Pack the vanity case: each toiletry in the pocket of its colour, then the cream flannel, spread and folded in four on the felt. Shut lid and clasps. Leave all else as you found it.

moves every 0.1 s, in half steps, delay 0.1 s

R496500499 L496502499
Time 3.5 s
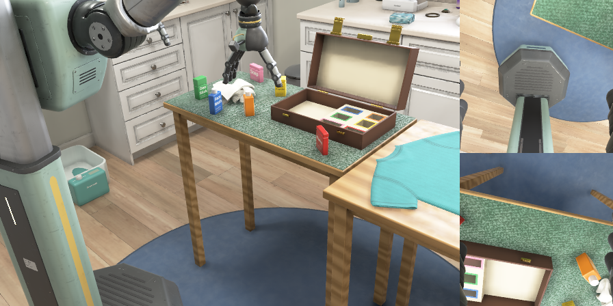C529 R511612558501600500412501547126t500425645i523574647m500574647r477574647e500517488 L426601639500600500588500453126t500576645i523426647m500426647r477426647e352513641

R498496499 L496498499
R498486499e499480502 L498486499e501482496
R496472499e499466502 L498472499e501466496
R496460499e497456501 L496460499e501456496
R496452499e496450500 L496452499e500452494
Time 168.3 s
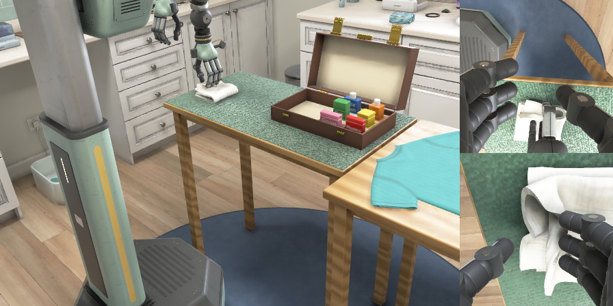C529 R469650671500600500568500427040t500470645i523528647m500528647r477528647e497542614 L437615692500600500571500570035t500527645i523475647m500475647r477475646e371517709

R487452510
R493456506
R495468502
R496484499
hold
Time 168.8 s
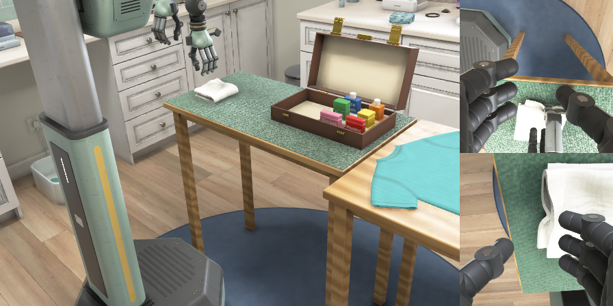C529 R467640673500600500568500427040t500470645i523528647m500528647r477528647e497536615 L437615692500600500571500570035t500527645i523475647m500475647r477475646e371517709

hold
R512502487503500503500t500498500i500502500m500502500r500502500
R523504475508500507500t500495500i500505500m500505500r500505500
R538508459514502514500t500492500i500508500m500509500r500509500
R548510444520502519500t500491500i500509500m500509500r500509500
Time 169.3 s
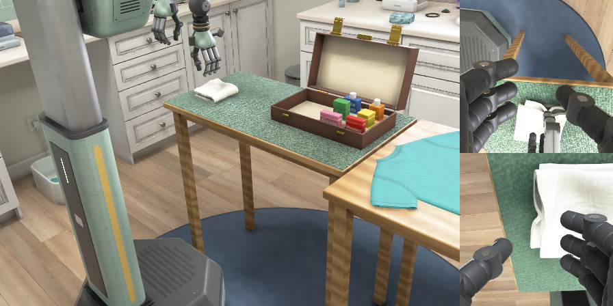C529 R471641669495600506567508427048t500467645i523532647m500532647r477532647e508537608 L436615692500600500571500570035t500527645i523475647m500475647r477475646e372517709

R561510428525502523500
R564512420528504526500
R557514428524504525500
R549516442520502519500
R529520464514502512500
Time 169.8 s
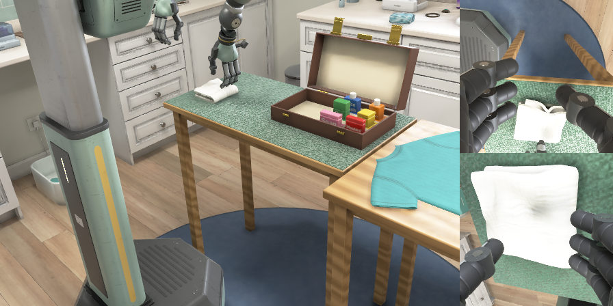C529 R486644651475593529561538430060t500460645i523538647m500538647r477538647e535542573 L437615692500600500571500570035t500527645i523475647m500475647r477475646e371517709

R514520482508502507500
R505514493
hold
R501502498
hold
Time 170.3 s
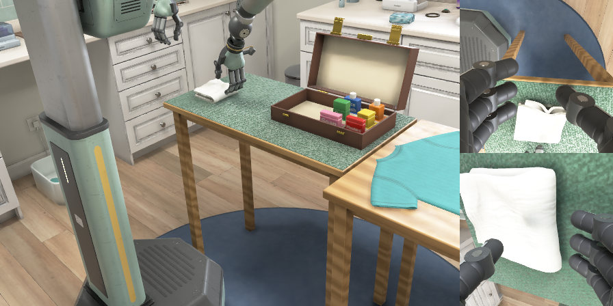C529 R488647649473591532559542431060t500460645i523539647m500538647r477538647e537545568 L437615692500600500571500570035t500527645i523475647m500475647r477475646e371517709

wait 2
R488524502500502500500t500504500i500496500m500497500r500496500
R478546506500504500500t500505500i500495500m500495500r500495500
R478544506500504500500t500505500i500495500r500495500e485524520
R487532506t500505500i500495500m500495500r500495500e490514515
R493518501502502501500t500505500i500495500m500495500r500495500e494506509
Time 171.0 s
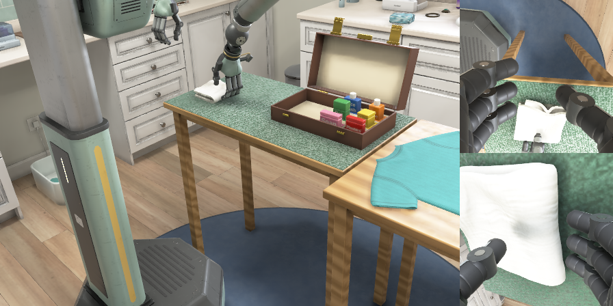C529 R485654650473591532558542430052t500464645i523534647m500534647r477534647e534550572 L437615692500600500571500570035t500527645i523475647m500475647r477475646e371517709

Rt500505500i500495500m500495500r500495500
Rt500505500i500495500m500495500r500495500
Rt500505500i500495500m500495500r500495500
Rt500505500i500495500m500495500r500495500
Rt500505500i500495500m500495500r500495500
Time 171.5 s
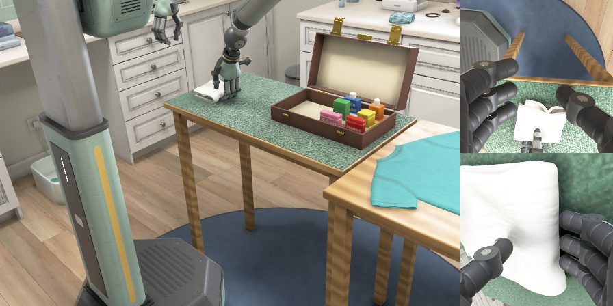C529 R484656650473591533557542430039t500470645i523527647m500527647r477527647e534551572 L437615692500600500571500570035t500527645i523475647m500475647r477475646e371517709

Rt500505500i500495500m500495500r500494500
Rt500505500i500495500m500495500r500495500
Rt500505500i500495500m500495500r500494500
Rt500505500i500495500m500495500r500494500
Rt500505500i500495500m500495500r500494500
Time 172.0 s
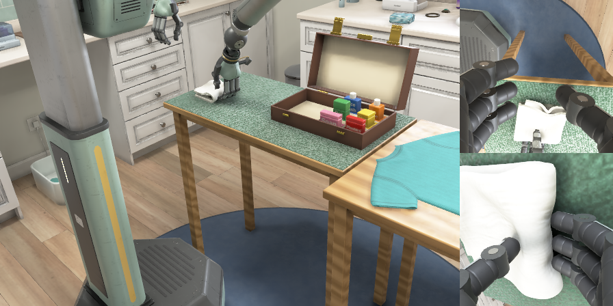C529 R484656650473591533557543430025t500477645i523520647m500520647r477519647e534551572 L437615692500600500571500570035t500527645i523475647m500475647r477475646e371517709

Rt500505500i500495500m500495500r500494500
Rt500505500i500495500m500495500r500494500
Rt500506500i500495500m500495500r500494500
Rt500506500i500495500m500494500r500494500
Rt500506500i500495500m500494500r500494500
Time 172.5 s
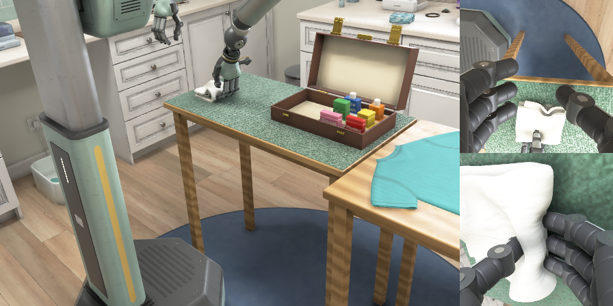C529 R484656650473591533557543430015t500482646i523513647m500515647r477512647e534551572 L437615692500600500571500570035t500527645i523475647m500475647r477475646e371517709

Rt500507499i500494499m500493499r500494499
Rt500502499i500494500m500492499r500493499
Ri500494500m500491499r500493499
Ri500494500m500496499
Ri500493499r500494499
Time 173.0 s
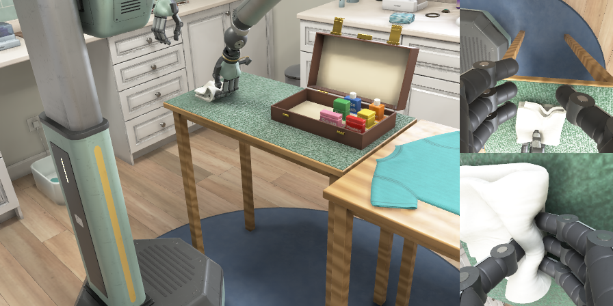C529 R484656650473591533557543430012t500482646i523508648m500511649r477505647e534551572 L437615692500600500571500570035t500527645i523475647m500475647r477475646e371517709

Rt500505498i500497499m500494498r500498499
Rt500510497i500496498m500491497r500496498
Rt500515495i500494497m500489496r500494497
R506490496497500497500t500517493i500493496m500488495r500493496
R513474490490500492500
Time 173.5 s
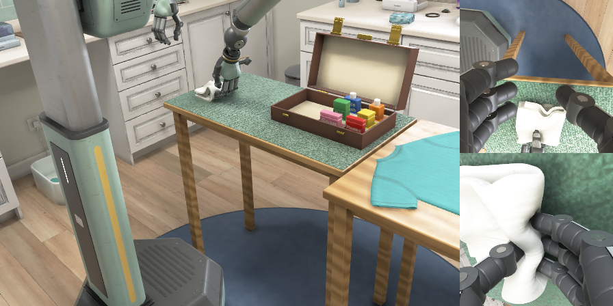C529 R484656650474591533557542429009t500484646i523504647m500511648r477503647e534550572 L437615692500600500571500570035t500527645i523475647m500475647r477475646e371517709

R521454485486502488500
R532436480481504484500
R543428472479512483500
R555430464478524485500
R565436457480538490500
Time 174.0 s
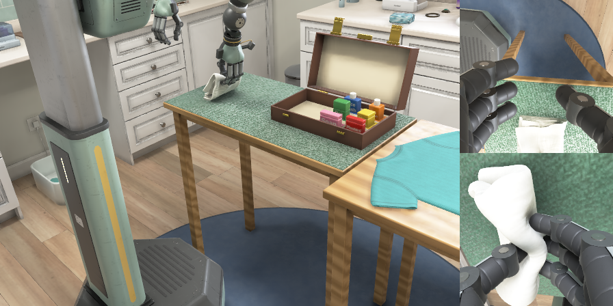C529 R493640645487597519556523420008t500486645i523503646m500511648r477502646e536534574 L437615692500600500571500570035t500527645i523475647m500475647r477475646e371517709

R573438452482548491500
R577440449483554493500r500494498
R578440451483556495500t500513495e512450466
R580446452484556496500e510454463
R580456450486554498500e510460459
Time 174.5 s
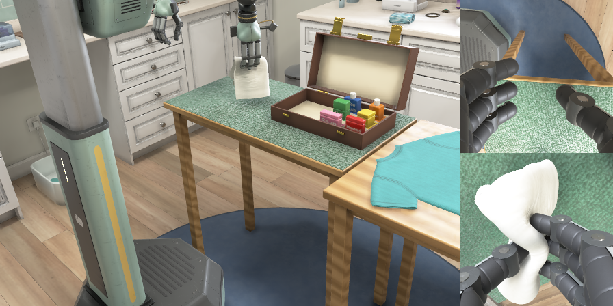C529 R514623632499600506513506401008t500486645i523503646m500512648r477501646e540522564 L437615692500600500571500570035t500527645i523475647m500475647r477475646e371517709

R578472450491550501500e507456455
R578484450494548500500
R576494451496546499500
R573502452498544499500
R573506452500542500500
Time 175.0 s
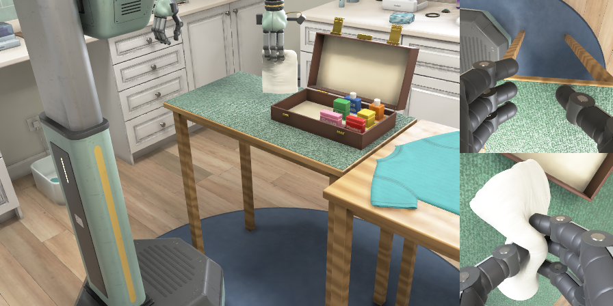C529 R535617618500600500467500406008t500486644i523503646m500512649r477501646e542518549 L437615692500600500571500570035t500527645i523475647m500475647r477475646e371518709

R573504452500542500500
R572506454500542500500
R572510456501540498500e502500468
R558526467499532497500
R542544487498520499500
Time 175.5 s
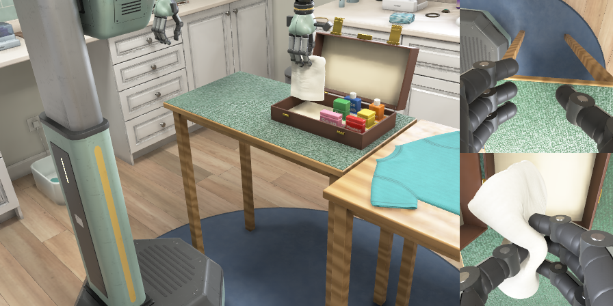C529 R555619605500600500433500426008t500486644i523503646m500512649r477501646e544520538 L437615692500600500571500570035t500527645i523475647m500475647r477475646e371517709

R523560496500510500500
R509562504
R495560496497500501500
R483556484497500503500
R477554478496500505500
